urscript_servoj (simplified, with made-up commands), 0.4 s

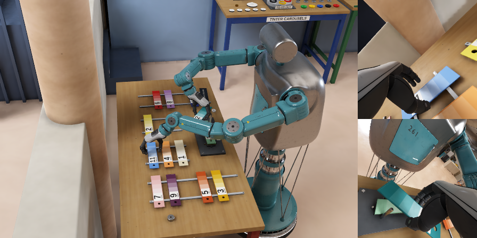R joints 88 17 -77 77 115 -92 -81, 439 -27 132, 0 0 -100, -79 61 0, 40, tips 15 19 124, 22 74 125, 4 74 125. L joints 78 10 -68 47 41 -59 40, 706 116 42, 0 0 -100, -100 1 0, 50, tips 15 -14 124, 21 -79 125, 4 -79 125. Torso joints 296. Base. Camera 822 1532 1333, -13 -78 -61, -99 15 2
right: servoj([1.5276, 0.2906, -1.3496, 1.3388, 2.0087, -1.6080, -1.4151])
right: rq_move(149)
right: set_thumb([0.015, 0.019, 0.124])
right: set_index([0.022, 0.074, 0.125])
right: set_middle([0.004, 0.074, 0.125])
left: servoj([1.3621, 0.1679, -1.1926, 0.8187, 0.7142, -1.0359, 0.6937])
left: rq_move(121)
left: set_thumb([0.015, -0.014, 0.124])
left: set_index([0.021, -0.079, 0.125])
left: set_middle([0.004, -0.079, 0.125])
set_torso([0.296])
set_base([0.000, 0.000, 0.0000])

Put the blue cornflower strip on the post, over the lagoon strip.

right: servoj([1.5349, 0.1792, -1.3611, 1.2812, 2.0084, -1.7556, -1.6111])
right: rq_move(187)
right: set_thumb([0.016, 0.035, 0.121])
right: set_index([0.021, 0.064, 0.123])
right: set_middle([0.004, 0.069, 0.124])
left: rq_move(122)
left: set_index([0.021, -0.080, 0.125])
